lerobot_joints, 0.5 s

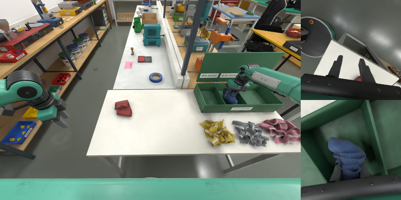R joints 82 53 -101 57 -84 73 -165, 684 -553 50, 0 0 -100, 19 98 1, 31. L joints 120 82 -122 133 91 -85 -18, 397 373 197, 1 0 -100, 93 38 1, 40. Torso joints 698. Base. Head 0 49. Camera 133 0 636, 66 0 -75, 0 -100 0
{"right_j1.pos": 81.9, "right_j2.pos": 52.7, "right_j3.pos": -100.7, "right_j4.pos": 56.5, "right_j5.pos": -84.3, "right_j6.pos": 72.5, "right_j7.pos": -165.4, "right_grip.pos": 28, "left_j1.pos": 120.2, "left_j2.pos": 81.9, "left_j3.pos": -122.5, "left_j4.pos": 133.1, "left_j5.pos": 90.8, "left_j6.pos": -84.8, "left_j7.pos": -17.7, "left_grip.pos": 37, "t1.pos": 698.0, "forward.pos": 0.0, "left.pos": 0.0, "turn_left.pos": 0.0, "pan.pos": -0.1, "tilt.pos": 48.6}

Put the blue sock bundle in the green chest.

{"right_j1.pos": 80.6, "right_j2.pos": 51.5, "right_j3.pos": -102.5, "right_j4.pos": 54.7, "right_j5.pos": -82.9, "right_j6.pos": 70.1, "right_j7.pos": -166.0, "right_grip.pos": 27, "left_j1.pos": 120.1, "left_j2.pos": 81.9, "left_j3.pos": -122.6, "left_j4.pos": 133.1, "left_j5.pos": 90.7, "left_j6.pos": -84.6, "left_j7.pos": -17.7, "left_grip.pos": 37, "t1.pos": 699.4, "forward.pos": 0.0, "left.pos": 0.1, "turn_left.pos": 0.0, "pan.pos": -0.1, "tilt.pos": 48.6}
